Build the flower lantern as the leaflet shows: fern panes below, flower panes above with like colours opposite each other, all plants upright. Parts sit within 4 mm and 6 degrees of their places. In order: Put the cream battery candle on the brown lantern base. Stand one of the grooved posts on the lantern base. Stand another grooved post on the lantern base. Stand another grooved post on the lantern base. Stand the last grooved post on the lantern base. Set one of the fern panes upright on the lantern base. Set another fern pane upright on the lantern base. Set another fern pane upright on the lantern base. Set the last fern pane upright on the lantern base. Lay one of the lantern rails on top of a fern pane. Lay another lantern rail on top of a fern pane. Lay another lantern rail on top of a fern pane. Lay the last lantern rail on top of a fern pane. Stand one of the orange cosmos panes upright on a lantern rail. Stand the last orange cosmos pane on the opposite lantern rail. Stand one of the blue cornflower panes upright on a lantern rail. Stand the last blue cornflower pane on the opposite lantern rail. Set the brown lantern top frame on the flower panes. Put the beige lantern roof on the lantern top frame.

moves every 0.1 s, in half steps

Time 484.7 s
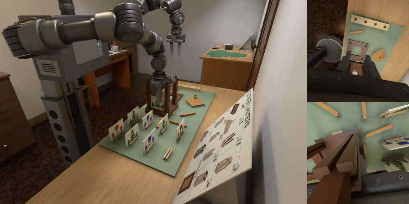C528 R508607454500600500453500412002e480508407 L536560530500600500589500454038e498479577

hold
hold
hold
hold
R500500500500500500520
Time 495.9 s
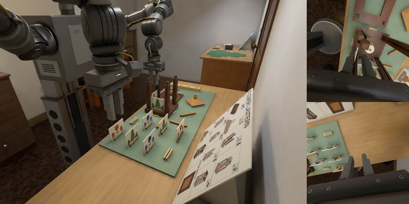C528 R476560345500600500453500412022e418479329 L502588474501600500589499454022e515488527

L496398459500494500500e468428483
L494418423502488501500e470446444
L489446394502486501500e474466410
L488468381502484501500e474484396
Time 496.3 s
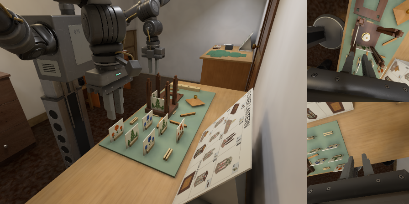C528 R476560345500600500453500412022e418479329 L501569465500600500591500458022e509476519

L487486376500482500500e472498387
L489494377500482500500e468508387
L487500376498482499500e463514386
L487506380498484499500e460520391
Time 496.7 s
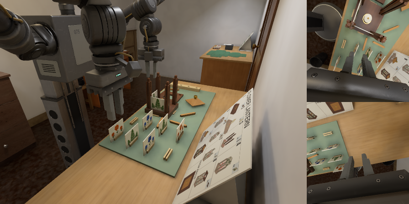C528 R476560345500600500453500412022e418479329 L498566438500600501596500471022e502477496

L489508398498486499500e462520409
L493508425500490500500e470518434
L498504460498494499500e483510464
Le495504489
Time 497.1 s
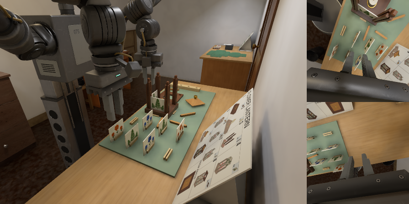C528 R476560344500600500453500412022e418479329 L496567422500600501597500478022e496480482

hold
L501500503
hold
B500500495
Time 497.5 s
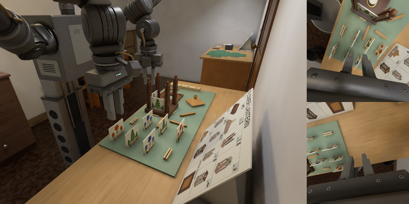C528 R476560345500600500453500412022e418479329 L496568422500600500598500478022e496480482

B500500482
L498500499 B500500464
R495500497 B500500449
R493500496 B500500440
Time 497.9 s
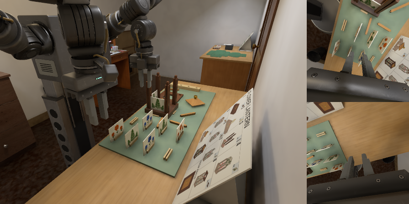C528 R464560337500600500445500417022e404479327 L491568412500600500595500469022e496481472

L496500495 B500500440
B500500447
B500500461
B500500478
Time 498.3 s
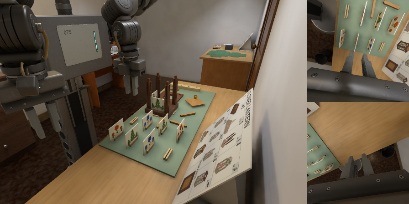C528 R442560327501600500433501426022e380479326 L480568397501600500589500455022e494481455

R505498503 L504500505
R505500503 L504500505
R503500502
hold
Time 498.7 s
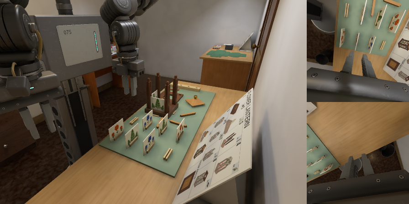C528 R439560326500600500431500427022e379479326 L479568396500600500588500453022e494481454

hold
L499526502
L500556500
L502586501
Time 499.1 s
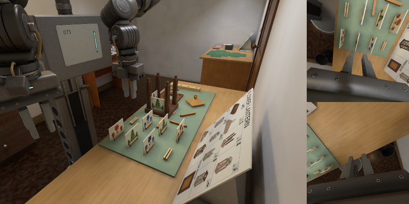C528 R439560326500600500432500427022e379479326 L479571396500600500588500453022e495484453

L502602501
L499610502
L497606501e508570481
L499586502e503554485
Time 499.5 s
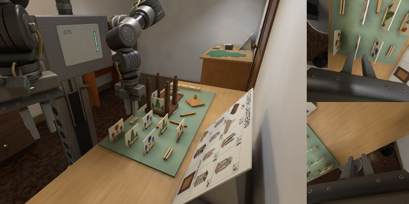C528 R439560326500600500432500427022e379479326 L479591396500600500588500453022e498498449

L500562500
L500534500
hold
hold
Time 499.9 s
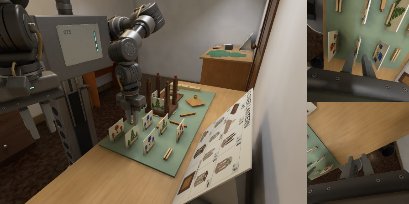C528 R439560326500600500432500427022e379479326 L479602396500600500588500453022e498504447

hold
hold
L499522502
L499546502
